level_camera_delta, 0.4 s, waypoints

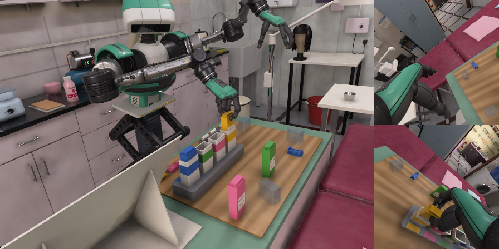R 111 371 893, 0 100 0, 80 0 -61, 21, tips 15 29 124, 24 65 125, 6 65 125, -10 42 56, -22 42 51. L 327 182 1115, 0 100 -1, -80 1 60, 96, tips 15 12 123, 21 -106 124, 4 -106 125, -13 -107 122, -28 -104 102. Base. Camera 546, -3 40 91, 100 9 0

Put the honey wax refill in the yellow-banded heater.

R500528500499499498486t501517495i499490497m500491496r501500500l500500500 L500499500501500500500 B500500500
